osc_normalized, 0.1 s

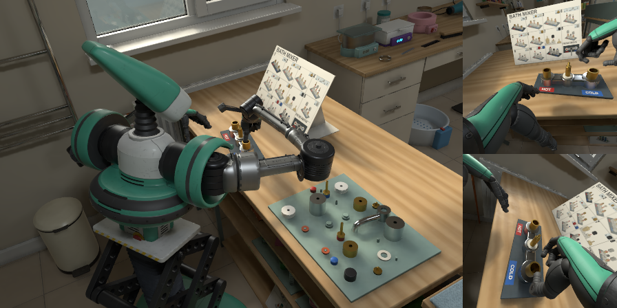R 503 -65 93, -7 11 -99, 90 43 -2, 20, tips 17 22 107, 17 71 108, 6 44 74, -10 40 64, -21 39 58. L 483 149 74, -6 -46 -89, -97 23 -5, 96, tips 15 12 123, 21 -106 124, 4 -106 125, -13 -107 122, -28 -104 102. Base. Camera -574 -740 927, 67 47 -58, 51 -85 -10

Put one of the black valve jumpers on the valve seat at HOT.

[0.000, 0.000, 0.000, 0.000, 0.000, 0.000, 0.47, 0.000, -0.031, 0.044, -0.006, 0.038, 0.050, 0.000, 0.000, 0.000, 0.000, 0.000, 0.000, 0.000, 0.000, 0.000, 0.000, 0.000, 0.000, 0.000, 0.000, 0.000, -1.00, 0.000, 0.000, 0.000, 0.000, 0.000, 0.000, 0.000, 0.000, 0.000, 0.000, 0.000, 0.000, 0.000, 0.000, 0.000, 0.000, 0.000, 0.000]
